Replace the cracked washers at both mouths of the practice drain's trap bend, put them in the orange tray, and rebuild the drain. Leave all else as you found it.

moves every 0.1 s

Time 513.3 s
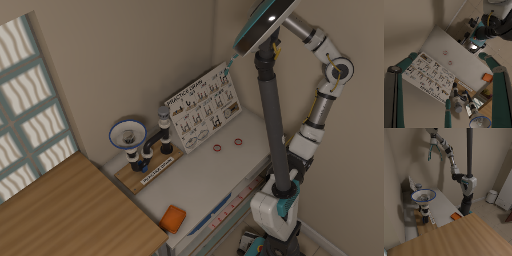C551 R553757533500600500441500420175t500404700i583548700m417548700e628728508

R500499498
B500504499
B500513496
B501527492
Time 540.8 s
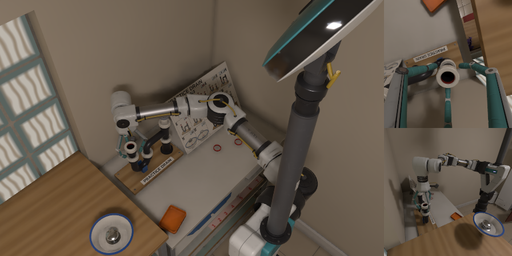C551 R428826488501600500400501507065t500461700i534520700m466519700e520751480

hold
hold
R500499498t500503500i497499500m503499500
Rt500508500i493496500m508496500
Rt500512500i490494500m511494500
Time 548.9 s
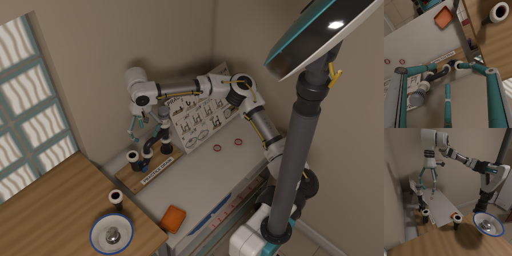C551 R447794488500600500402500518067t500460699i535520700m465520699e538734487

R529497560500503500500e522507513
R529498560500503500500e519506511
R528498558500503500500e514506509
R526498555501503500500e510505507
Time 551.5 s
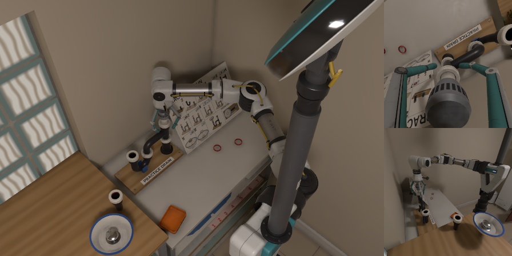C551 R463828524500600500403500524067t500460699i535520700m465520699e551752497

hold
R500498498
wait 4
R500498498
hold
hold
Rt500505500i495497500m505497500
R500498499t500511500i490494500m510495500
Rt500512500i490494500m510494500
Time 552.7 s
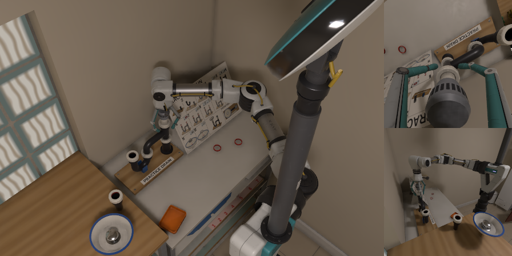C551 R463828524500600500403500524057t500465699i530518700m470517699e551752497

Rt500511500i490494500m510494500
Rt500508498i489494497m510494497
Rt500520494i475485491m525486492
Rt500532488i460477481m539478482
Rt500534487i457475479m542476480
R500497498i458474479
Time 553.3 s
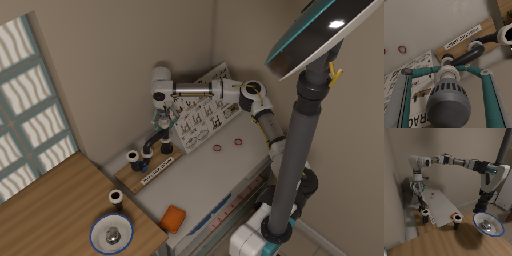C551 R463828524500600500403500524038t500475698i522514699m478513699e551752497

R500495498
R500493498
R500491498i459473479
R500490498
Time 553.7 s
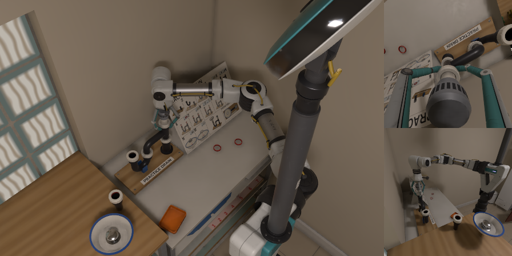C551 R463828524500600500403500524038t500475698i522514699m478513699e552752497

R500488498
R500486498
R501493498
R500494499500500499500
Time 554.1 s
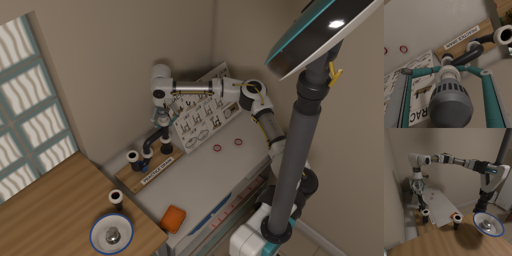C551 R462824524500600500403500524037t500476698i522514699m478513699e551751497

R500493498
R501492498
R501492498
hold
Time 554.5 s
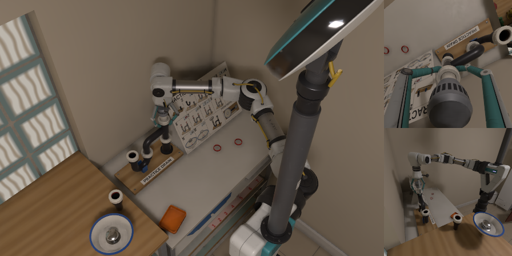C551 R463822524500600500403500524037t500476698i522514699m478513699e551750497

R500495498
R500497498t500531489i459471479
hold
hold
R501487498e498492498
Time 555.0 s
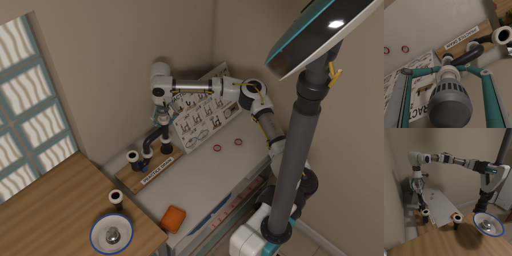C551 R462822524500600500403500524037t500476698i522514699m478513699e551750496

R502476497
R507470492
R515475485
R526488476
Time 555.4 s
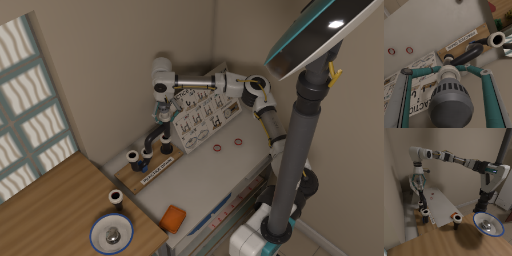C551 R466813521500600500403500524037t500475698i522513699m479513699e554745496

R534500469
R539510465e545504510
R539518464e545507509
R534528468e537510506
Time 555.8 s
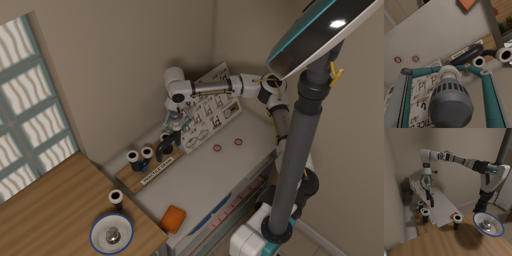C551 R479818510500600501403500524037t500475698i522513699m479513699e569746500

R527539474
R517547483
R509552490
R504551495
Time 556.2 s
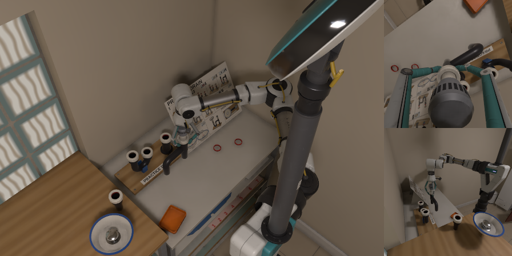C551 R485834505500600500403500524037t500475698i522513699m479513699e576752501

R501548498
R500537499e499515501
R500525499
R500515498
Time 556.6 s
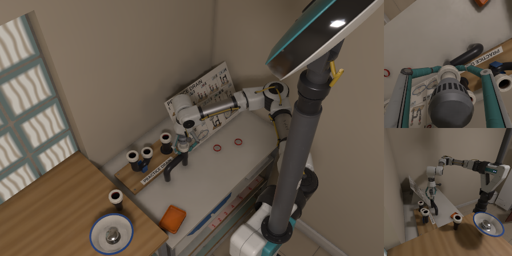C551 R485847505500600500403500524037t500475698i522513699m479513699e575758502

R500510498
R500505499
hold
hold
